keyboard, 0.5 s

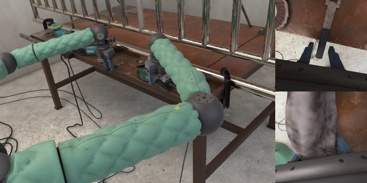R 27 641 1162, -6 97 24, 90 -5 44, 64. L -228 664 1397, 8 99 8, 69 0 -72, 40. Camera 678, -5 51 86, 99 11 0

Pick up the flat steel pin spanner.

R> x10 L> a3 r3 s5 i14 l14
